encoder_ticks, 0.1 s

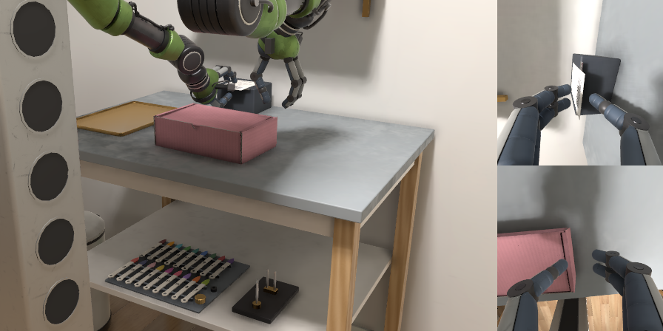R joints -1 4 92 40 -91 95, 499 -147 886, 3 0 -100, -4 -100 0, 36, tips 0 -27 145, 12 26 146, -12 26 147. L joints -14 21 42 -20 -26 29, 726 107 838, 98 -1 -21, -21 0 -98, 26, tips 0 22 145, 12 -21 146, -12 -21 146. Torso joints 742. Base. Camera -609 -677 1170, 83 45 -34, 48 -88 2
2042,2090,3099,2500,1007,3125,36,0,-27,145,12,26,146,-12,26,147,1885,2282,2525,1824,1749,2375,26,0,22,145,12,-21,146,-12,-21,146,742,0,0,2048

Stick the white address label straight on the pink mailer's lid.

2042,2089,3101,2501,1007,3125,36,0,-27,145,12,26,146,-12,26,147,1887,2299,2498,1823,1757,2377,26,0,22,145,12,-21,146,-12,-21,147,742,0,0,2048
